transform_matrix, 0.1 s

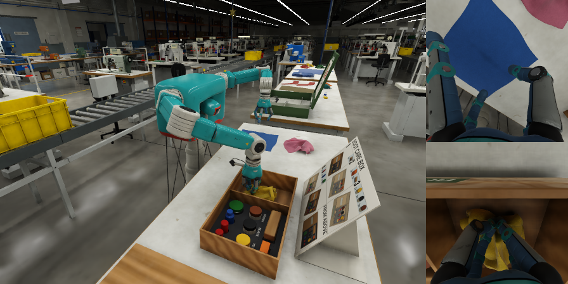R 472 -316 33, 0 0 -100, 69 72 0, 5, tips 0 -6 124, 5 0 127, 0 13 125, -12 0 125. L 363 224 159, 1 0 -100, 100 3 1, 50, tips 0 32 123, 92 0 112, 0 -31 123, -95 0 110. Base. Camera 676 -1057 616, -41 80 -43, 89 46 -1
right matrix: -0.723 0.691 -0.002 0.472 0.691 0.723 0.002 -0.316 0.003 0.000 -1.000 0.033; gripper: 0.005; thumb: 0.000 -0.006 0.124; index: 0.005 0.000 0.127; middle: 0.000 0.013 0.125; ring: -0.012 0.000 0.125
left matrix: -0.028 1.000 0.008 0.363 1.000 0.028 0.003 0.224 0.003 0.008 -1.000 0.159; gripper: 0.050; thumb: 0.000 0.032 0.123; index: 0.092 0.000 0.112; middle: 0.000 -0.031 0.123; ring: -0.095 0.000 0.110
base: 0.000 0.000 0.000

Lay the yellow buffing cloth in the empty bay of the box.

right matrix: -0.722 0.692 -0.003 0.472 0.692 0.722 0.001 -0.317 0.003 -0.001 -1.000 0.032; gripper: 0.000; thumb: 0.000 0.005 0.117; index: -0.017 0.000 0.115; middle: 0.000 -0.008 0.113; ring: 0.007 0.000 0.114
left index: 0.096 0.000 0.108; middle: 0.000 -0.032 0.123; ring: -0.097 0.000 0.109
